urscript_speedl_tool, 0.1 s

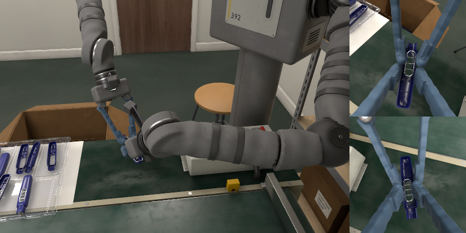R -133 548 659, 31 83 -47, -84 0 -55, 16. L -116 565 631, -39 69 60, 84 0 55, 24. Camera 657, 0 58 81, 100 -1 0

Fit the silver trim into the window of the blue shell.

speedl(in_tool([0.000, 0.000, 0.000, 0.00, 0.00, 0.00]), a=5) # right
rq_move(230) # right
speedl(in_tool([0.000, 0.000, 0.000, 0.00, 0.00, 0.00]), a=5) # left
rq_move(210) # left
